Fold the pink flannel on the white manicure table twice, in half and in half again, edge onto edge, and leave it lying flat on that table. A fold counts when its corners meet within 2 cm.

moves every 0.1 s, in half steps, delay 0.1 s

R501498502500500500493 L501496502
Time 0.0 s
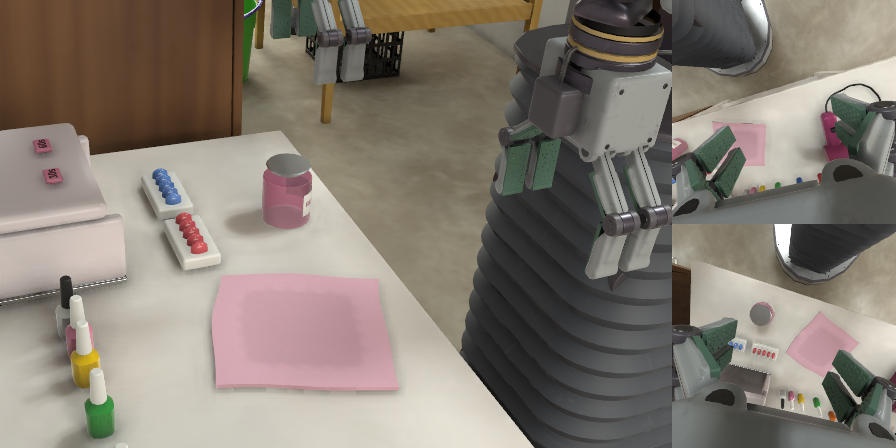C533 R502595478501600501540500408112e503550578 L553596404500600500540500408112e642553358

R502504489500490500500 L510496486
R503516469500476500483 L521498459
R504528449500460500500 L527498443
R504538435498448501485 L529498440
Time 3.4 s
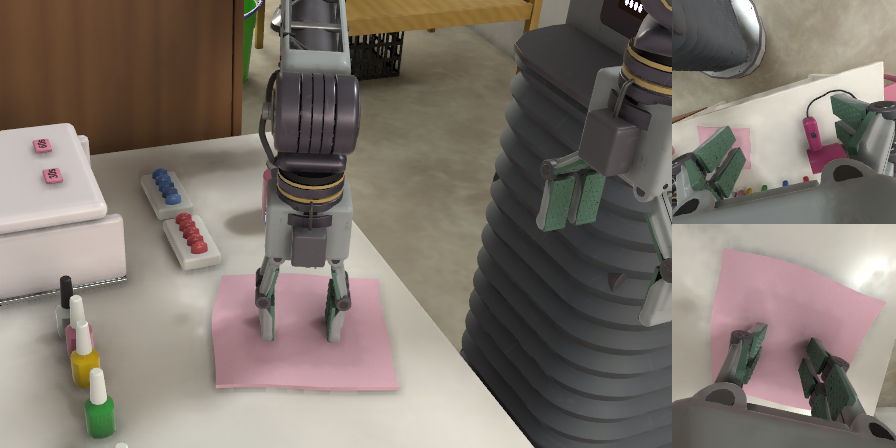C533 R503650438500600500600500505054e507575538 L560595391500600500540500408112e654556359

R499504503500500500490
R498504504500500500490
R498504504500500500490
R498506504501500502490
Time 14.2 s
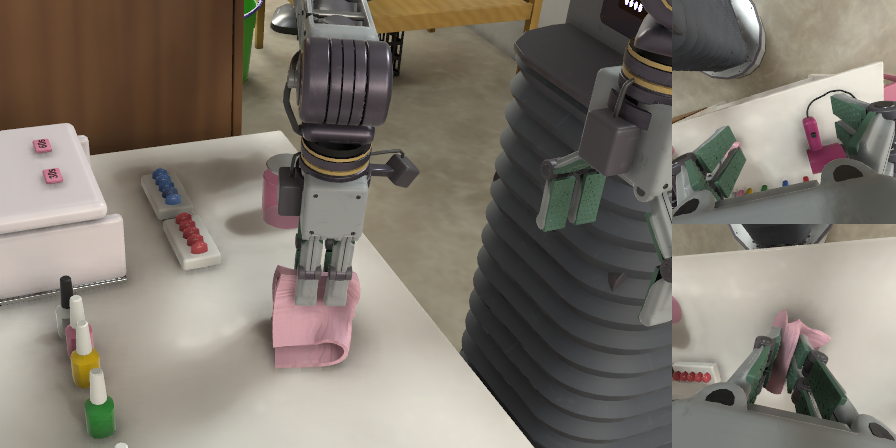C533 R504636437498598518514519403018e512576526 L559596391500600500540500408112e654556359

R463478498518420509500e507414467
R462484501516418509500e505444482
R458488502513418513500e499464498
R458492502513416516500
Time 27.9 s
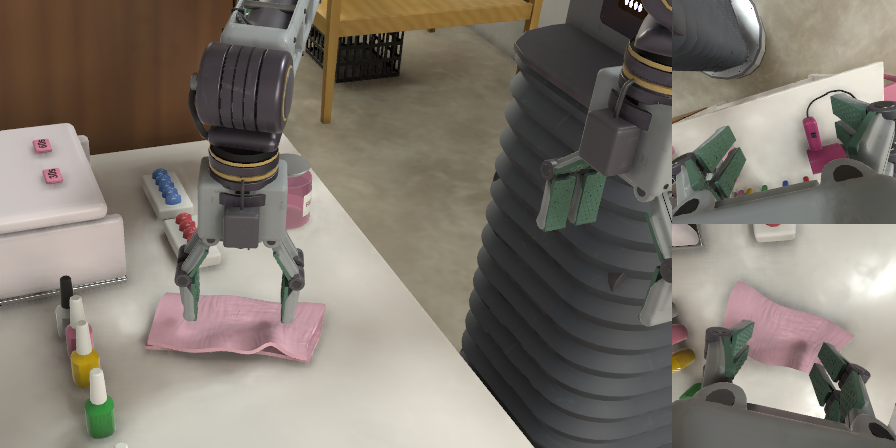C533 R487642434500600501600500505080e508572532 L560596391500600500540500408112e654555359

hold
hold
hold
hold
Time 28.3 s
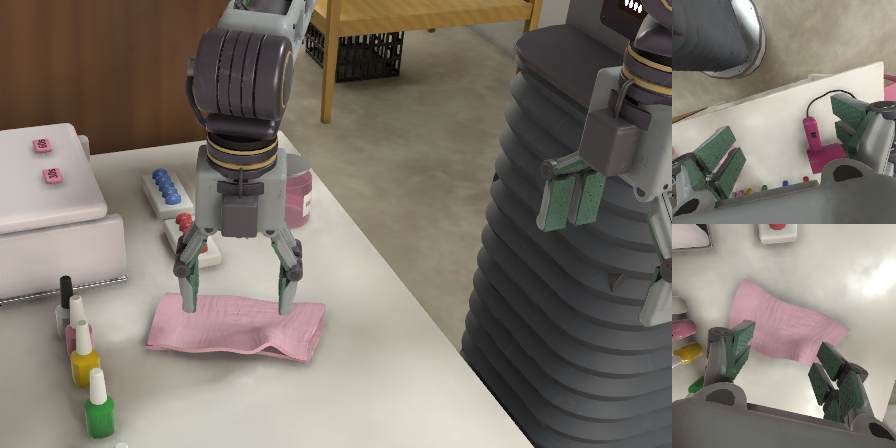C533 R487639433500600501600500505080e508570531 L559596391500600500540500408112e654556359

R502506506500506500508
R501518512500512500516
R500526514498514501500
R500526514498514501500
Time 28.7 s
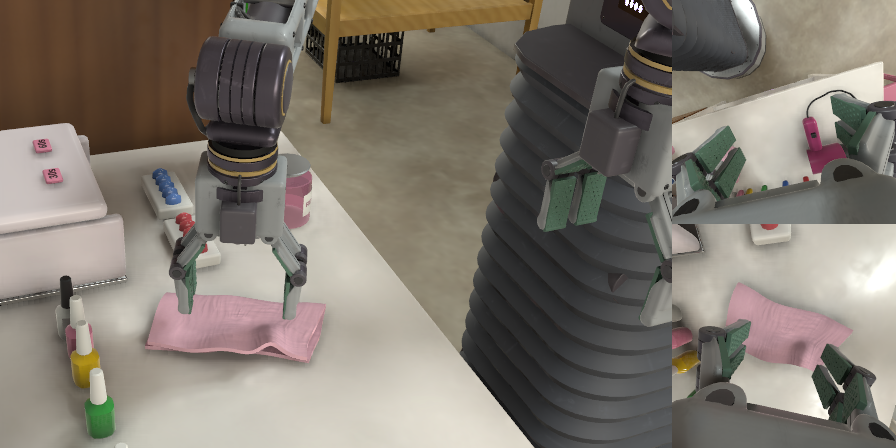C533 R487643434500600501600500498096e508572532 L559596391500600500540500408112e654556359

R501526512497514499500
R501526509497512499500
R502524506500508500500
R502524503
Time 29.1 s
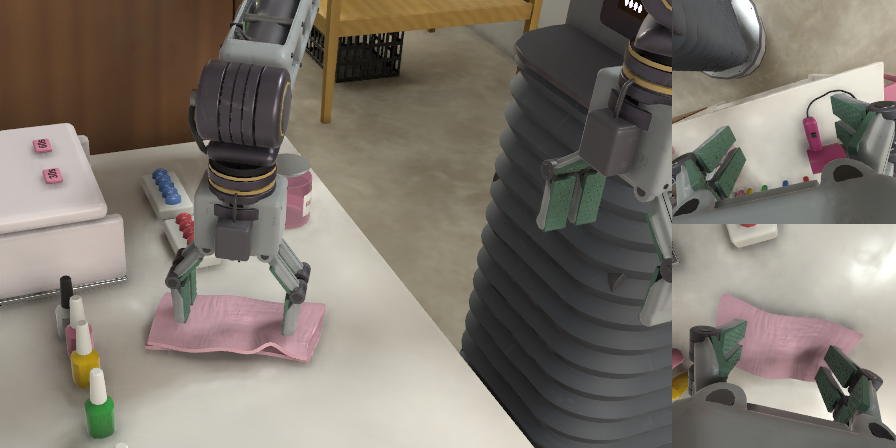C533 R487649436500600500599500489096e508575534 L559596391500600500540500408112e654556359

R501518502
R501510502500500500490
R501504504
R498500504500500500490
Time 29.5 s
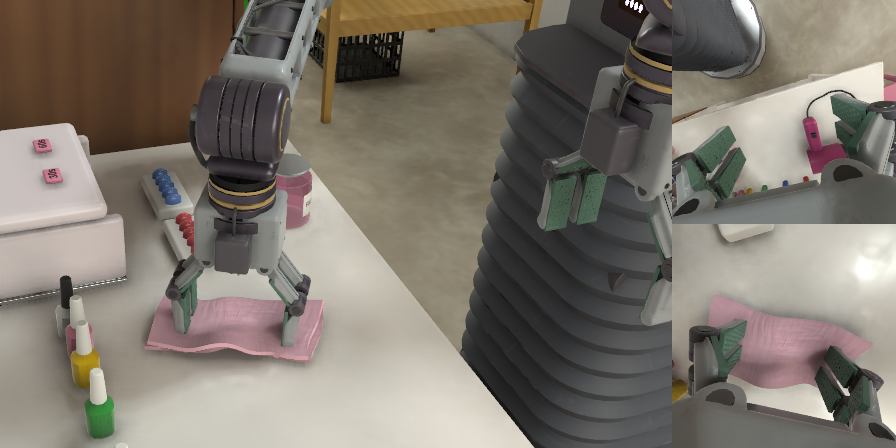C533 R487651436500600500599500489090e508576533 L560595391500600500540500408112e654556359

R496502505500500500490
R498502504500500500490
R496500505500500500490
R498500504500500500490
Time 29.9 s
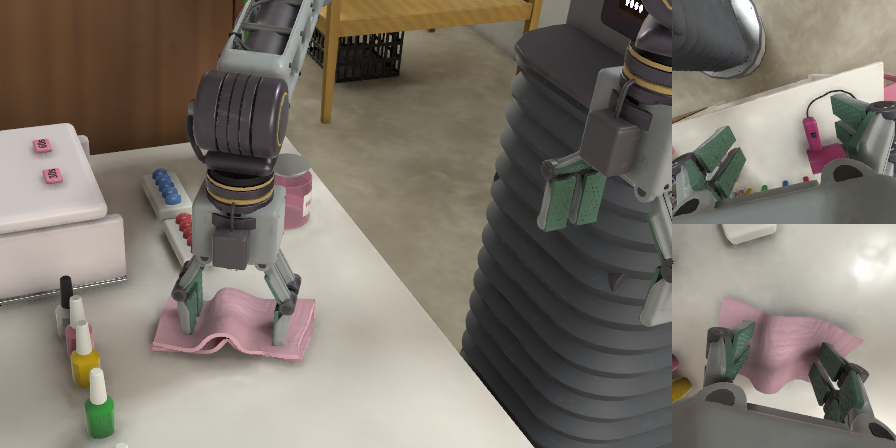C533 R486650436500600500599500489079e508576533 L560596391500600500540500408112e654556359

R498500504501500502490
R498502504501500502490
R496502505500500500490
R496502505500500500490
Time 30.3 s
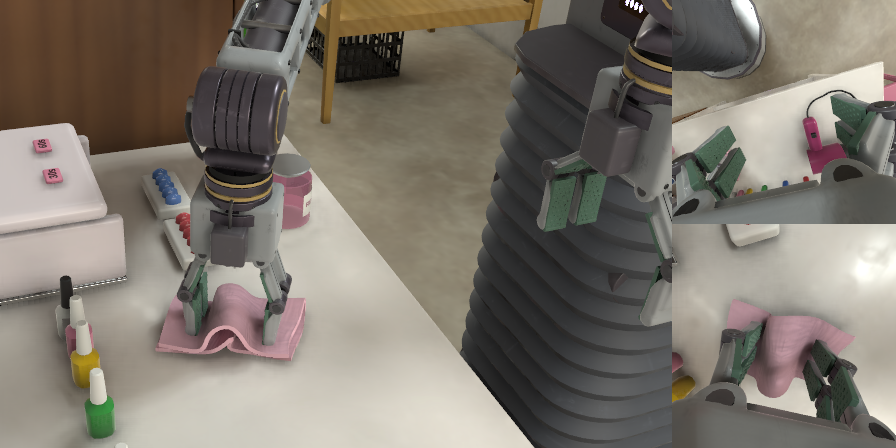C533 R486649436500600500599500489062e508575533 L560596391500600500540500408112e654556359

R496504505500500500490
R499504506500500500490
R499504506500500500490
R498506504500500500490
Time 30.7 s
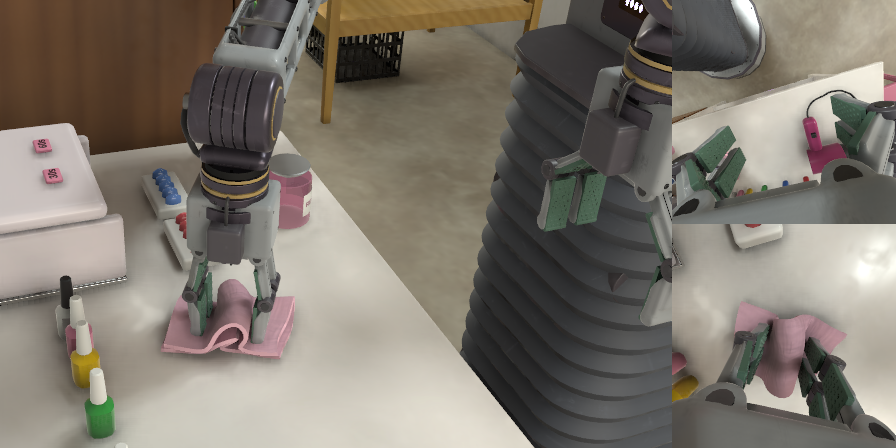C533 R485649436500600500599500489046e508575533 L560596391500600500540500408112e654556359

R498506504500500500490
R498506504500500500490
R499506506500500500490
R501508504500500500490
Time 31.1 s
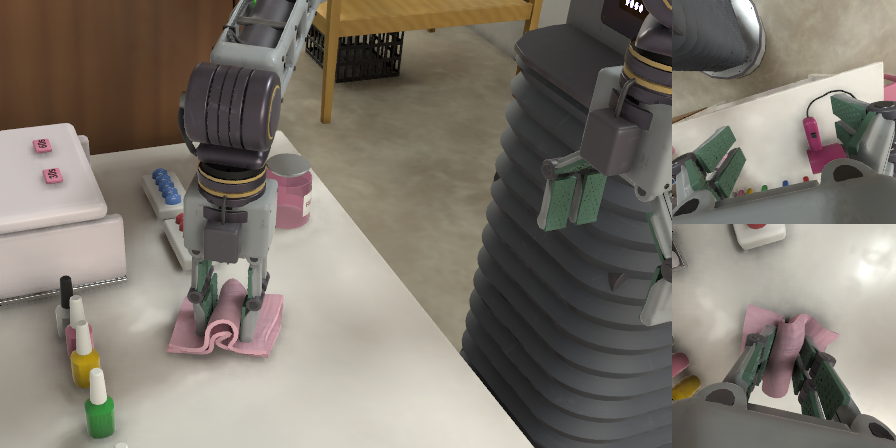C533 R484649436500600500599500489030e508575533 L560596391500600500540500408112e654556359

R501508504500500500490
hold
hold
R502472503502500503500e499482496
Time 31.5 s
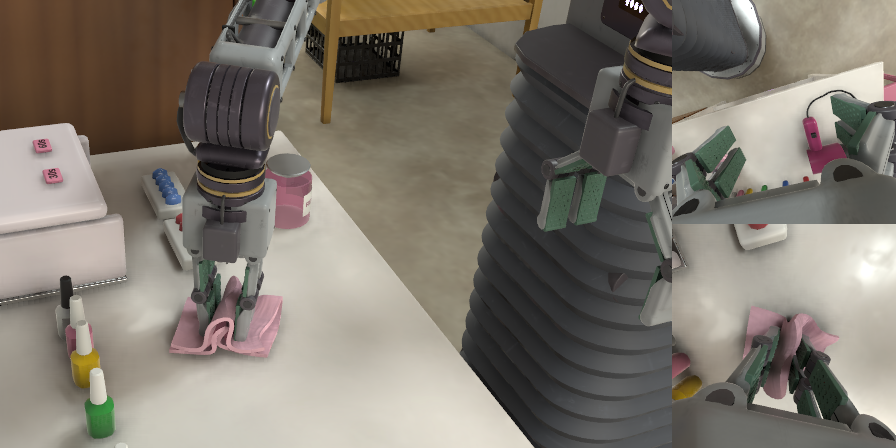C533 R484649436500600499599500489022e508575534 L560596391500600500540500408112e654556359

R501440504501500509500e493464497
R499430503502500521504e494458502
R497440502504498531500e497458499
R491452501503494537500
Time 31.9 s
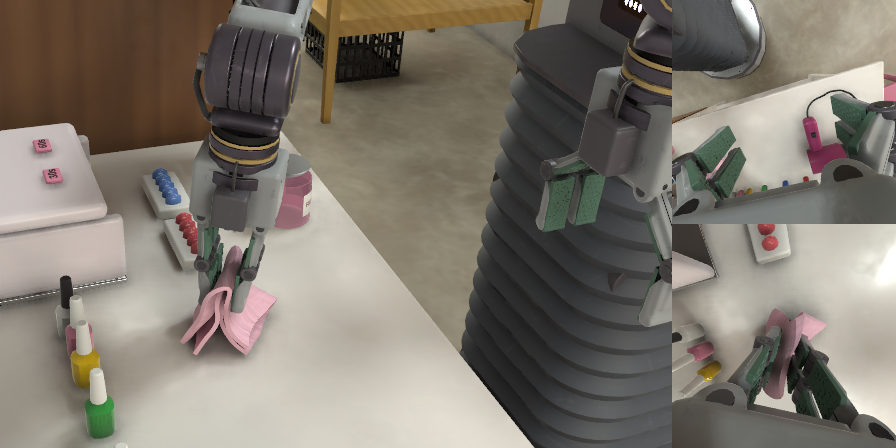C533 R483636436485599501598515490024e507566535 L559595391500600500540500408112e654556359

R488466501502488535500
R486476500501486533500
R483488504501486533500
R485496503501486531500
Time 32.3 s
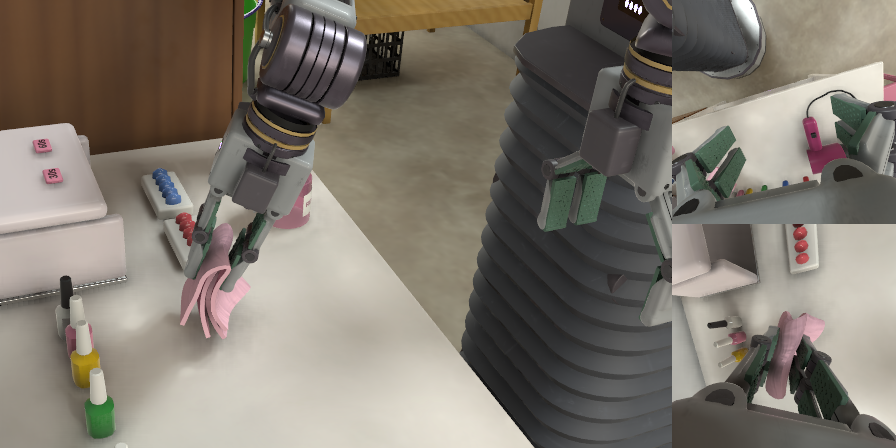C533 R481632436462593500593538498024e506561536 L560596391500600500540500408112e654556359

R487498502501488526500
R494500502500492514500
hold
hold
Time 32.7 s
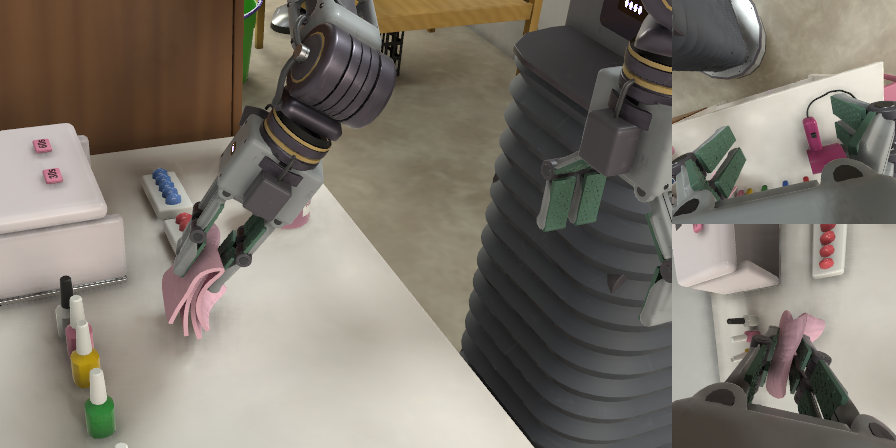C533 R478632436449586497586551505024e506560536 L559596391500600500540500408112e654556359

hold
hold
hold
hold
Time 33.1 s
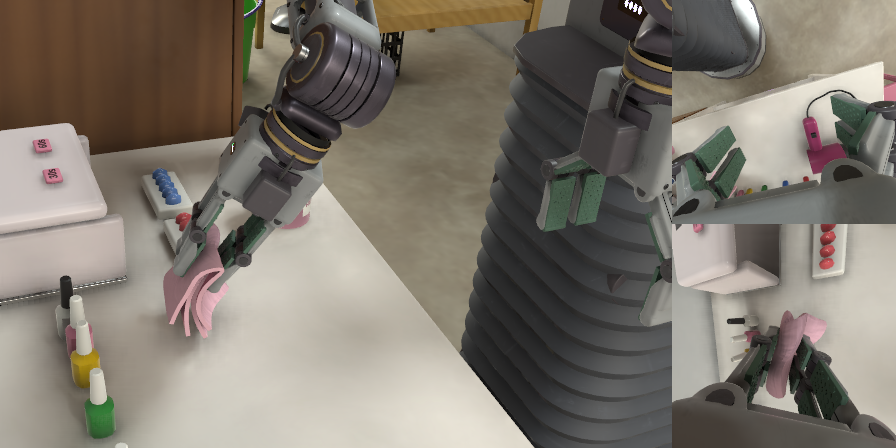C533 R478632436449586497586551505024e506560536 L559596391500600500540500408112e654556359

hold
R511504502498500516500
R527514504498500533500e507498481
R549522506497500538500e511500469
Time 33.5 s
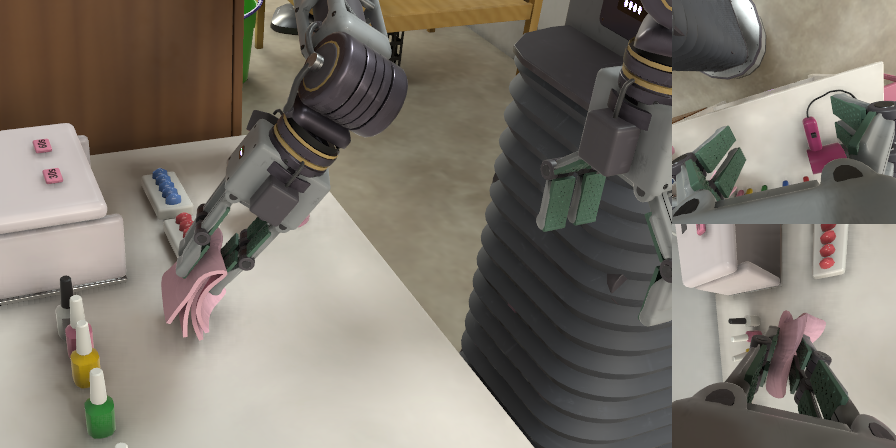C533 R481634436439579497579561505024e506559535 L559596391500600500540500408112e654556359

R567526506497500536500e514506464
R579530507498500533500e520516451
R585528508498500530500e525522447
R585520508498500523500e526524449
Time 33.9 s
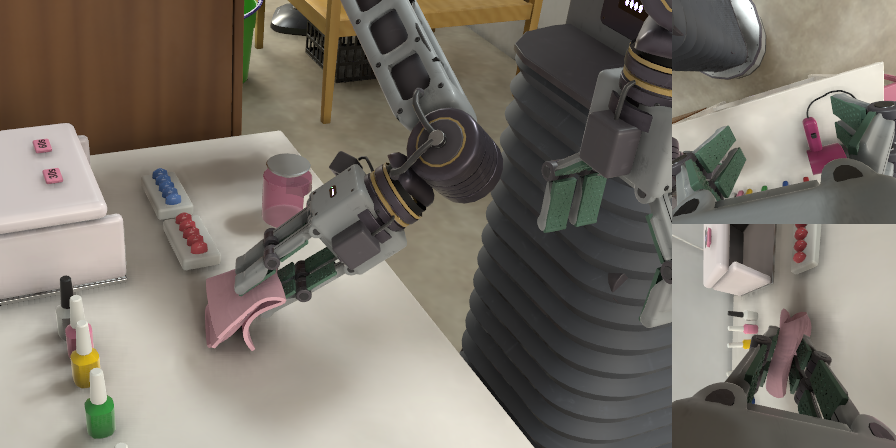C533 R497640437421561495561579504024e510561525 L560596391500600500540500408112e654556359

R587522507e525524454
R577520507501502490500
R566520509503500472500
R549512506503500464500
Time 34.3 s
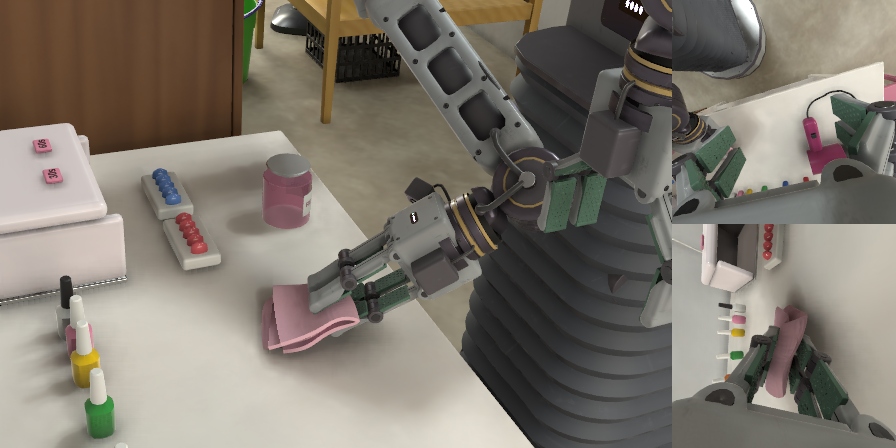C533 R514645438424565495564576504024e513566521 L560596391500600500540500408112e654556359

R537512504503500462500
R524510503503500462500
R512506504501500466500
R507502503500500478500
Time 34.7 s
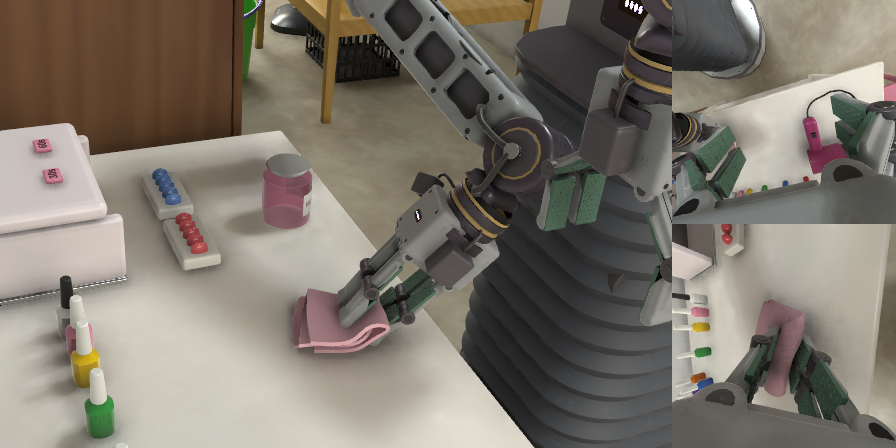C533 R520648439444583497583556505024e510570527 L559596391500600500540500408112e654556359

hold
hold
R504500502502500484509
R507502503502500470525e491506523
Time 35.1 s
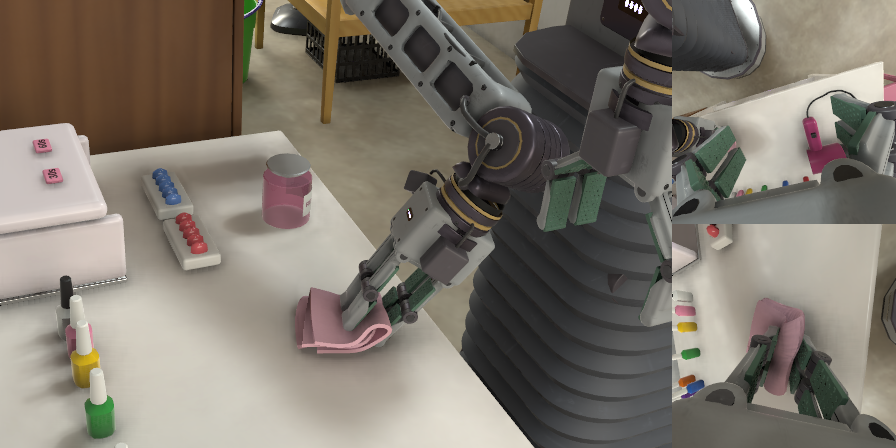C533 R521648438448586497585552505025e510570528 L560596391500600500540500408112e654556359

R509502503502500463500
R515502504502500463527
R517500503502500463500
R516498502501500466500
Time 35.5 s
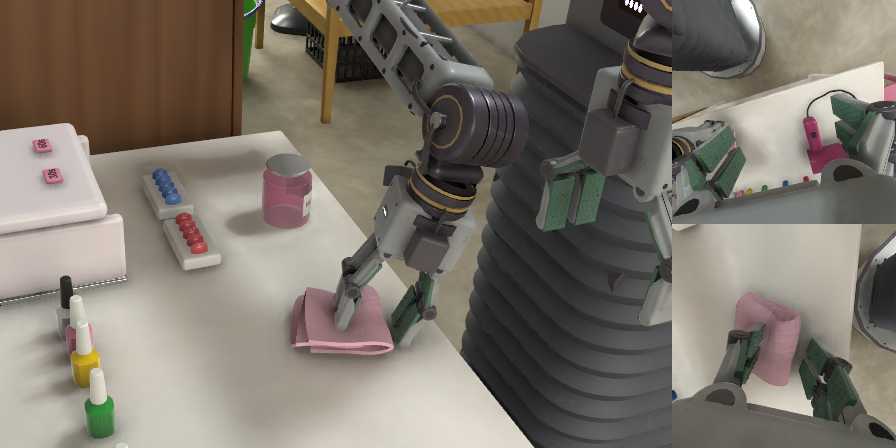C533 R523649439473596498596527506064e508572533 L559596391500600500540500408112e654556359

R508498502501500480500
R502498503500500493500
R502498503
hold
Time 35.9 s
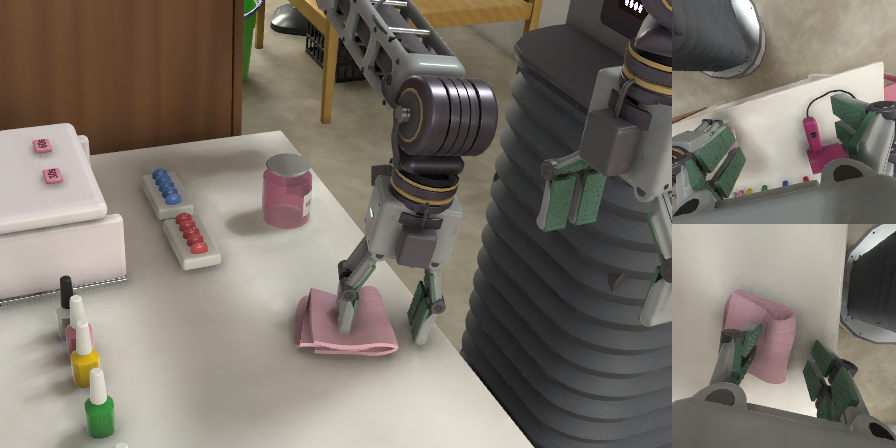C533 R524648439486599499599514506066e507575536 L560596391500600500540500408112e654556359

R501496502
R502480503501500502500
R505458504501500504500
R514432503498500508500
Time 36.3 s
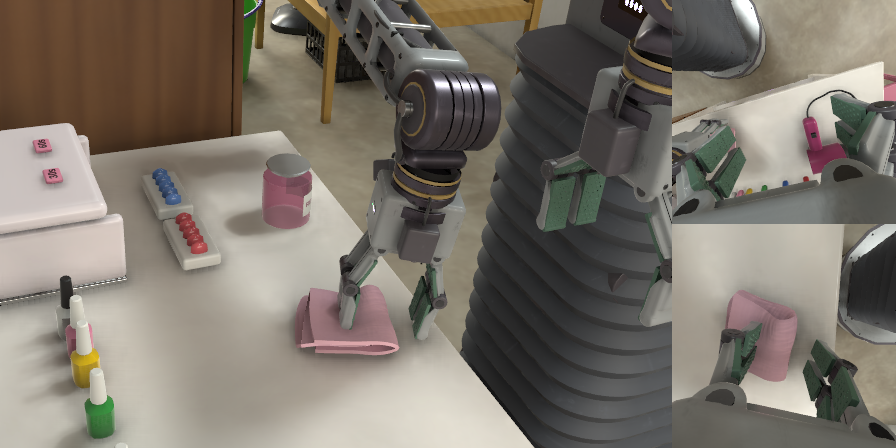C533 R525644439485599499599516506066e507573536 L559596391500600500540500408112e654556359

R522416504499500510500e497454492
R534414504501500512500
R544420504501500512500
R541438504499500510500
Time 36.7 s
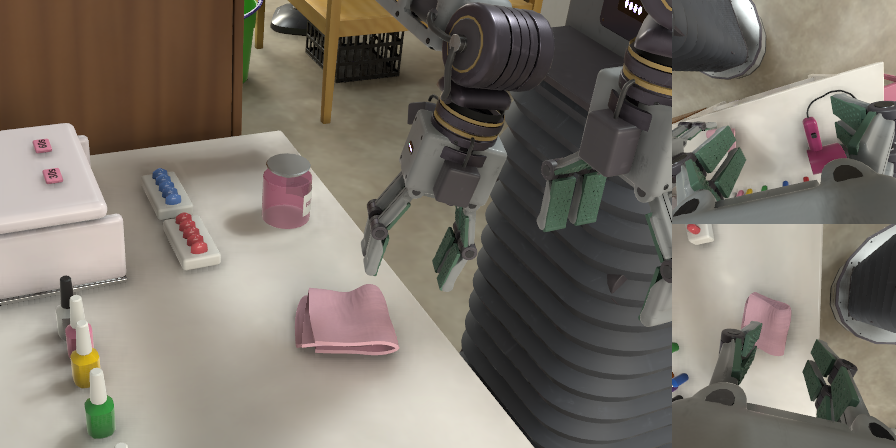C533 R530628439477597498597523506066e507566534 L560596391500600500540500408112e654556359

R534460504500500507500
R519480504501500504500
hold
hold
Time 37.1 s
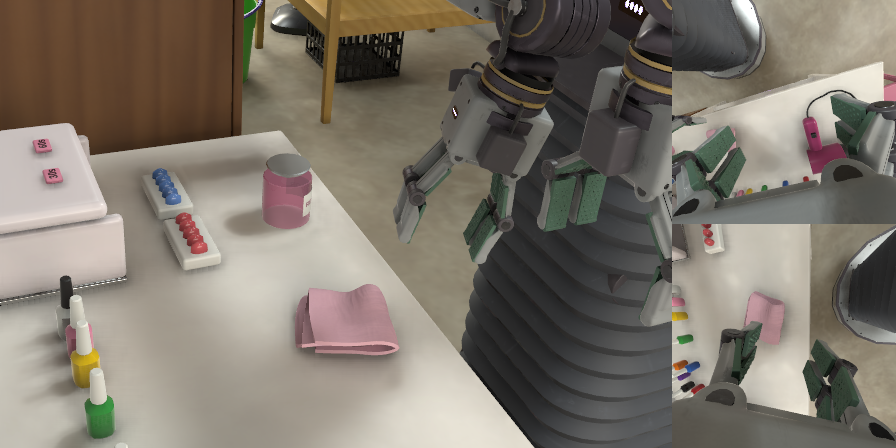C533 R536621439472596498596528506066e508561531 L560596391500600500540500408112e654556359

hold
R473514496501500490524
R443532487501500480540
R430550485501500476540
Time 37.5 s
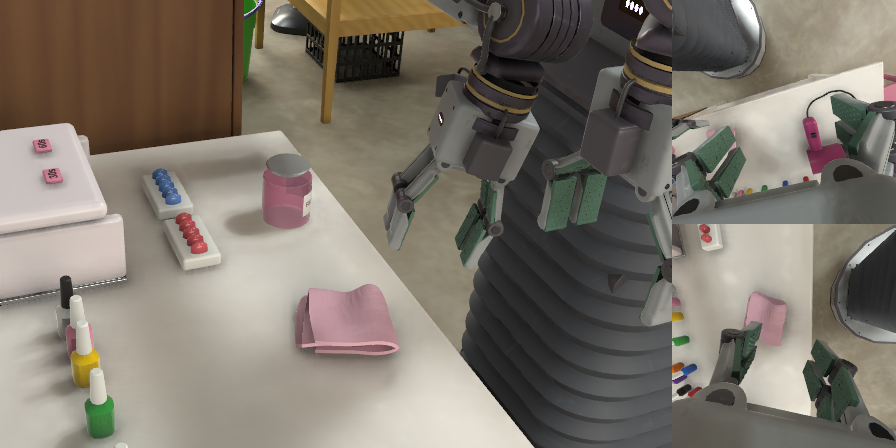C533 R530625438480598499598520506075e507564533 L560596391500600500540500408112e654556359

R430560485499500474536e499542513
R442566486499500477500e503538501
R456570488501500483500
R474574493499500488500
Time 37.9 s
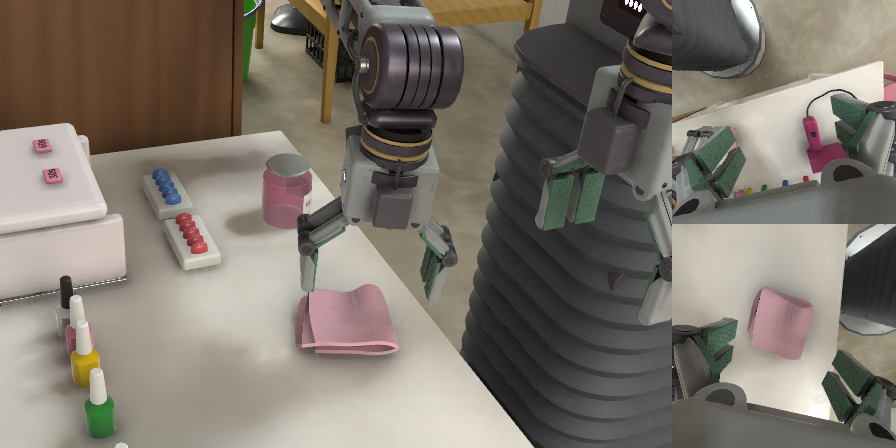C533 R517641434497600501600503506111e508573534 L559596391500600500540500408112e654556359

R485564496498500494500
R496552501
R499538503
R499522503
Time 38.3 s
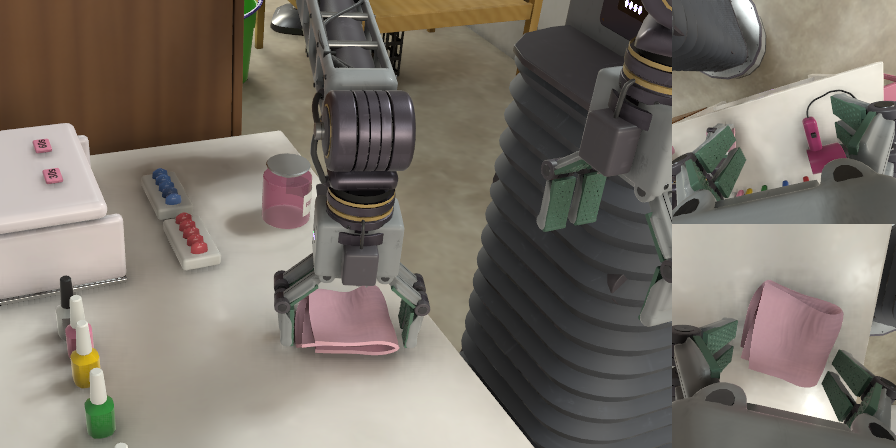C533 R515652434501600500600499506111e509579533 L559596391500600500540500408112e654556359

R501512502498500501494
R501500502
R502492503500500500487
R499492503
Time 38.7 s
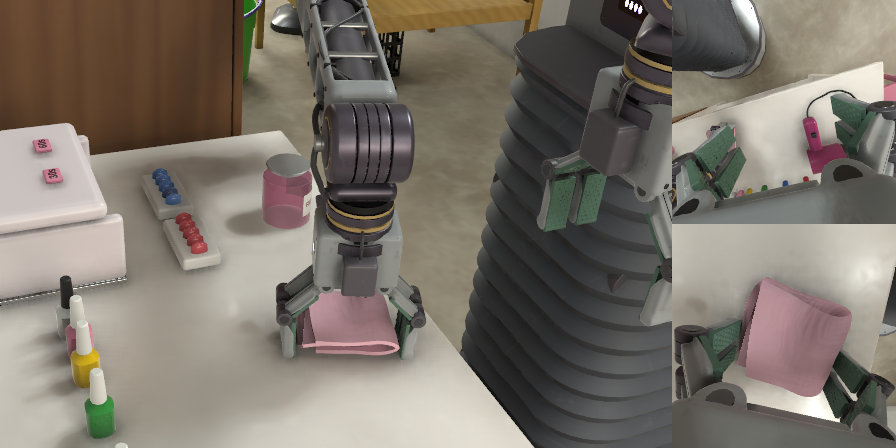C533 R515654434501600500600499506101e509580533 L560595391500600500540500408112e654556359

R499494503498500501490
R499494503
R499494503
R499496503
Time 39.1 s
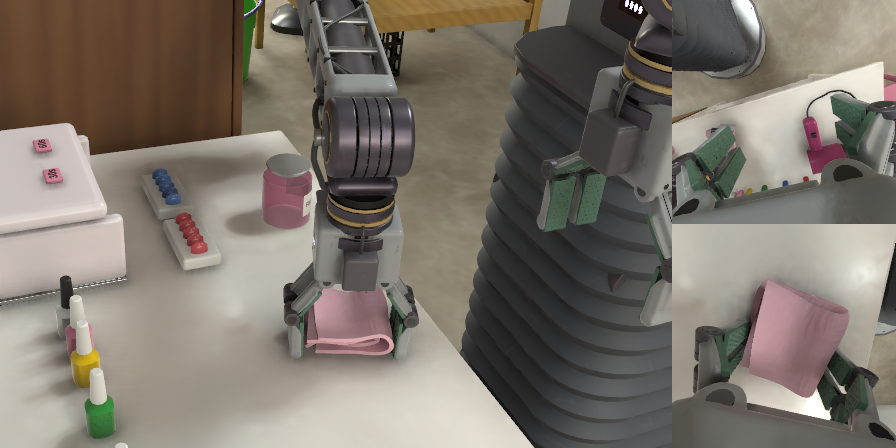C533 R515653434501600500600499506091e509580534 L560596391500600500540500408112e654556359

hold
hold
R505498504501500502509
R508502504501500502520
R507504503
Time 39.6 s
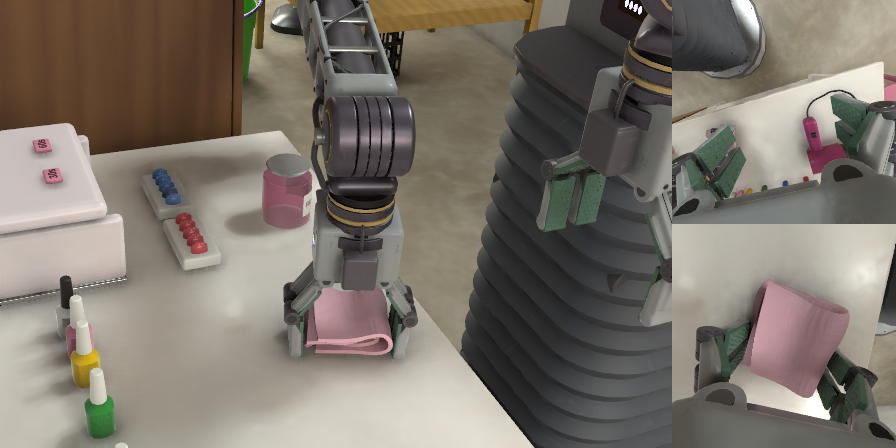C533 R515653434500600500600500506097e509580534 L559596391500600500540500408112e654556359

R504500502500500500508
R502486503
R502466503e498482497
R503438505500500507500e494466502
